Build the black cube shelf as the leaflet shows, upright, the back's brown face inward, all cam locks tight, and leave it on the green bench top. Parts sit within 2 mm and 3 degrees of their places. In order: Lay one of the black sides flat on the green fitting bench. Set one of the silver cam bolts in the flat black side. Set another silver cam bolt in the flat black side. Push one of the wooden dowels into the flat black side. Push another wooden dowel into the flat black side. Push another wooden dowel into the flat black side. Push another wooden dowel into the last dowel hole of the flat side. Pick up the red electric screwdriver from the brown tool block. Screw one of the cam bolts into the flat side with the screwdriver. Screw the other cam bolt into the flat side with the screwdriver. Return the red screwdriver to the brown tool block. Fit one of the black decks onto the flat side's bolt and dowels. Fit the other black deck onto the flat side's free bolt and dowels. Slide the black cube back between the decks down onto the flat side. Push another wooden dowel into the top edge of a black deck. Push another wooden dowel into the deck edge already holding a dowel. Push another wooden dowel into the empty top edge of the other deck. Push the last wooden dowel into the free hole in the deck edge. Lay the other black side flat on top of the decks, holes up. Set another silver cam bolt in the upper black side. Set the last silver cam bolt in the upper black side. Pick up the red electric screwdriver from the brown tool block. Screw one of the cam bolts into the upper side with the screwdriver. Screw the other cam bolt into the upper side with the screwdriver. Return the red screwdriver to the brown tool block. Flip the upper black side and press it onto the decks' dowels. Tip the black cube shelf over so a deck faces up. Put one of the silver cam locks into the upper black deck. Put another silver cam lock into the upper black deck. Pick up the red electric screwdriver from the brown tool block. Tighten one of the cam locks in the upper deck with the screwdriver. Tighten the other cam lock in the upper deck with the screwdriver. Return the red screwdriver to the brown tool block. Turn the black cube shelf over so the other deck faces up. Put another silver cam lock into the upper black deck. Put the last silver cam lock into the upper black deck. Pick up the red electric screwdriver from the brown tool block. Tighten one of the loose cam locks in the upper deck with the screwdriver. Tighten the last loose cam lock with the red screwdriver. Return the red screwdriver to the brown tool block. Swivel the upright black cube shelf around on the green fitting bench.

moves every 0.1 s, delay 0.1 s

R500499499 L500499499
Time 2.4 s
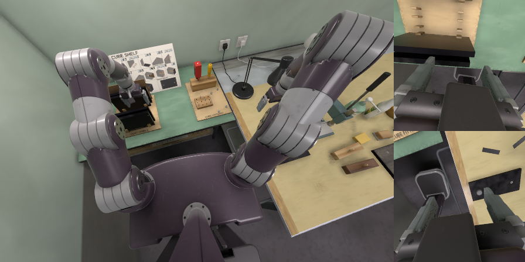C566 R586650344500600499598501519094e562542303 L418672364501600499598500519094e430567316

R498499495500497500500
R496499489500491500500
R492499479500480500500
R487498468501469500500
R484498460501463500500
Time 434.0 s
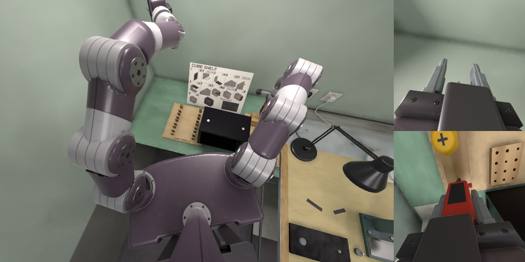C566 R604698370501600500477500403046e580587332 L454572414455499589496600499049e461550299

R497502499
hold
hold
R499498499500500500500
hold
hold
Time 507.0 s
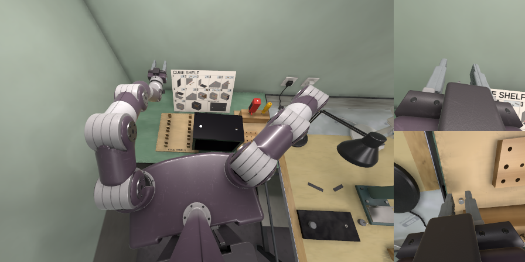C566 R623724349500600500400500498024e597607323 L446650423503499600600504497049e445599319

R499507518500516500500
R499511522501519500500
R499514518501514499500
R499515510501506499500
R499514503
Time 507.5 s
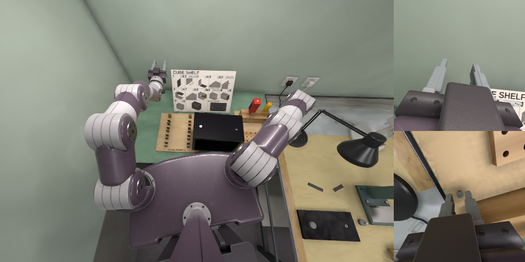C566 R623730358500600500402500521024e594618325 L446650423503499600600504497049e445599319

R500511499
R500506499
hold
hold
hold
hold
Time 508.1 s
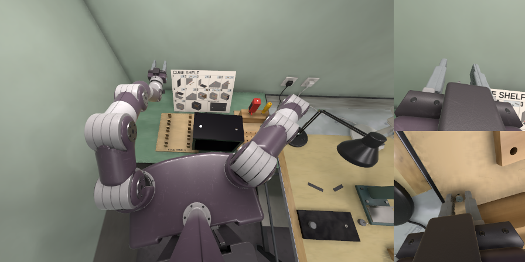C566 R623734358501600501402500521024e593622325 L446650423503499600600504497049e445599319

R499499498
R499500498500500500476
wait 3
R499498499
R499491499
R499481499
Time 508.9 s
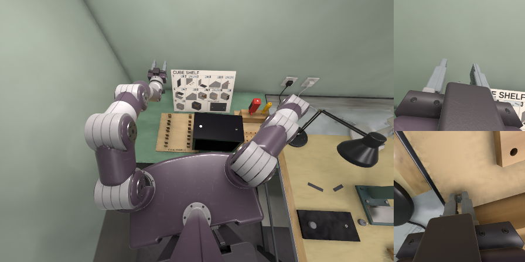C566 R623734358500600500402500521012e593621325 L446650423503499600600504497049e445599319

R499466499500496500500
R499453498500489500500
R499442498500477501500
R498438498499466501500
R497441498499459501500
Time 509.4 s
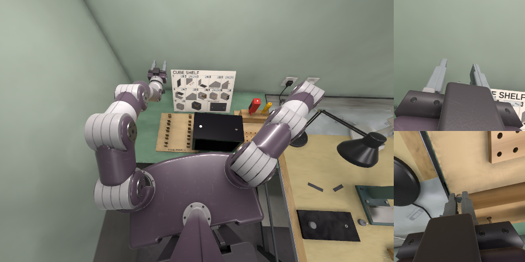C566 R623712358501600502400501498012e594596325 L446650423503499600600504497049e445599319

R496445498499455501500
R493452496500455501500
R489457495500454500500
R484463492500453500500
R479469490500453500500
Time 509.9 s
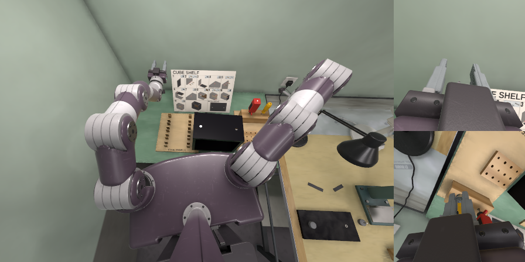C566 R619687357500600502433502426012e588574321 L446650423503499600600504497049e445599319

R476475489500454500500
R473481488500453500500
R471487487500453500500
R471491487500454500500
R471494487501454500500
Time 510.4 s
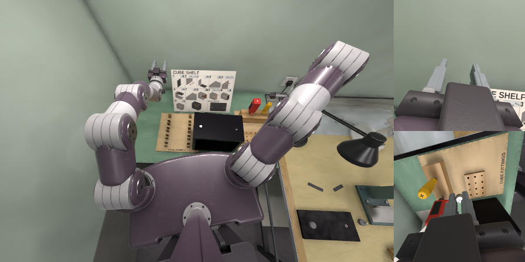C566 R607677351498600503511503401012e581562317 L446650423503499600600504497049e445599319

R471496487501454500500
R471498486501453500500
R472499487501453499500
R473499488501454499500
R472499488501454499500
